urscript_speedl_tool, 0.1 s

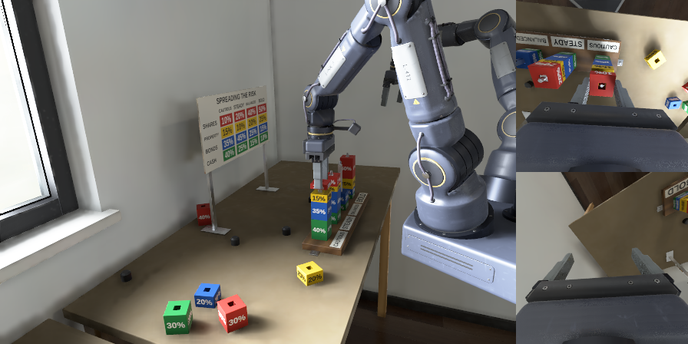R 527 169 1435, -11 99 13, -76 0 -65, 110. L 151 308 907, 0 100 0, -44 0 -90, 44. Base. Camera 493, -2 29 96, 100 6 0

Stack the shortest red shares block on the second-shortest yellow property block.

speedl(in_tool([0.000, 0.000, 0.000, 0.00, 0.00, 0.00]), a=5) # right
rq_move(0) # right
speedl(in_tool([-0.002, 0.003, 0.016, 0.00, 0.00, 0.00]), a=5) # left
rq_move(179) # left
set_base([0.000, 0.000, 0.00])
